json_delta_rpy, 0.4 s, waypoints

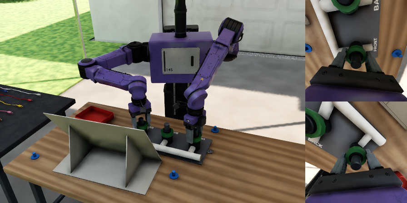R 449 -181 65, 0 0 -100, 49 -87 -1, 57. L 533 64 66, 0 -1 -100, -79 62 0, 57. Base. Camera 1519 25 799, -86 -12 -49, -10 99 -6

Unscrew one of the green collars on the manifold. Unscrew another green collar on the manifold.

{"right": {"position": {"x": 1.0, "y": 0.6, "z": 1.1}, "rotation": {"roll": -0.2, "pitch": -0.1, "yaw": 43.7}, "grip": 0.45}, "left": {"position": {"x": 1.7, "y": 0.2, "z": 2.7}, "rotation": {"roll": 0.5, "pitch": -0.1, "yaw": 43.9}, "grip": 0.45}, "base": {"forward": -0.1, "left": 0.0, "turn_left": 0.0}}
